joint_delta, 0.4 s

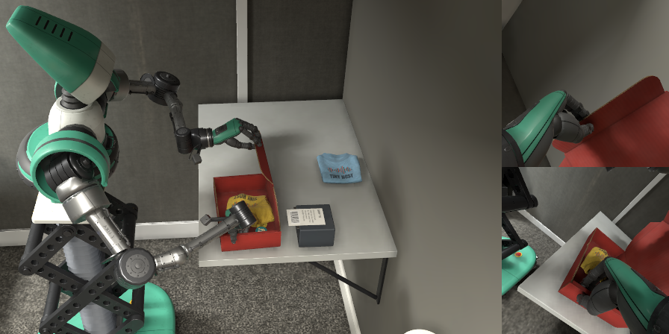R joints 40 41 -43 93 87 -75 -62, 452 -119 55, -2 6 -100, -5 100 6, 5, tips 14 31 124, 20 50 125, 4 52 124, -13 51 122, -28 51 109. L joints 67 39 -83 123 -29 -84 88, 543 49 278, 84 2 -55, -55 -1 -84, 0, tips 16 -37 125, 21 -51 125, 4 -53 124, -13 -51 123, -27 -56 110. Torso joints 272. Base. Camera 376 -1496 1381, 8 79 -61, 100 -10 0

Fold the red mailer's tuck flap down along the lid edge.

R480510499542481525546495t502521493i500489496m500497499r501495498l501498500 L473526465501389512553501t502486496i499508497m500500500r502508496l501503499
